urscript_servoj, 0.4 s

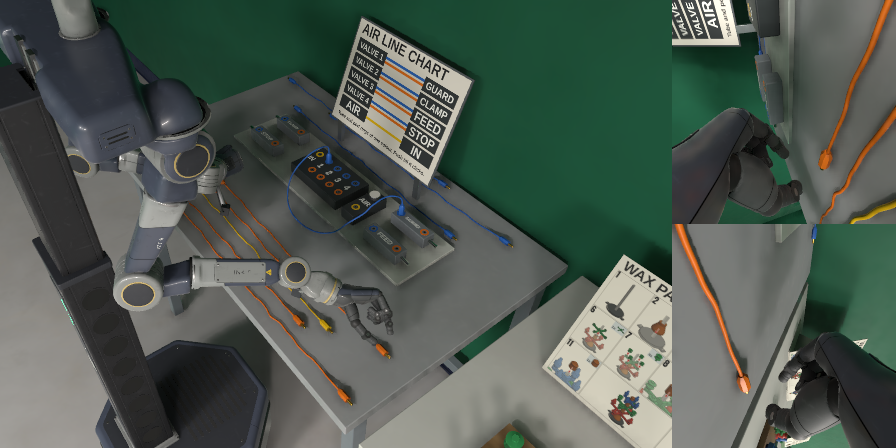R joints 0 -22 27 98 -38 -25 -13, 332 -495 908, -1 -82 -57, 100 -1 0, 16, tips 15 25 124, 15 69 126, 6 43 74, -10 41 66, -21 39 59. L joints -49 -12 0 94 -62 -91 32, 341 203 909, 2 82 -57, -100 2 0, 16, tips 15 -25 124, 15 -69 125, 7 -43 74, -10 -40 66, -22 -39 60. Torso joints 731. Base. Camera -221 -1030 1980, 45 56 -70, 79 -61 1
servoj([0.0024, -0.3796, 0.4642, 1.7147, -0.6615, -0.4416, -0.2184]) # right
rq_move(213) # right
set_thumb([0.015, 0.025, 0.124]) # right
set_index([0.015, 0.069, 0.126]) # right
set_middle([0.006, 0.043, 0.074]) # right
set_ring([-0.010, 0.041, 0.066]) # right
set_little([-0.021, 0.039, 0.059]) # right
servoj([-0.8578, -0.2037, 0.0012, 1.6359, -1.0895, -1.5907, 0.5656]) # left
rq_move(213) # left
set_thumb([0.015, -0.025, 0.124]) # left
set_index([0.015, -0.069, 0.125]) # left
set_middle([0.007, -0.043, 0.074]) # left
set_ring([-0.010, -0.040, 0.066]) # left
set_little([-0.022, -0.039, 0.060]) # left
set_torso([0.731])
set_base([0.000, 0.000, 0.0000])

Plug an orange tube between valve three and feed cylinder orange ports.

servoj([0.1003, -0.3349, 0.3996, 1.5791, -0.8350, -0.3401, -0.0824]) # right
rq_move(212) # right
servoj([-0.8474, -0.1837, -0.0005, 1.5088, -1.0819, -1.5392, 0.6611]) # left
set_thumb([0.015, -0.026, 0.124]) # left
set_index([0.015, -0.068, 0.125]) # left
set_little([-0.021, -0.039, 0.060]) # left
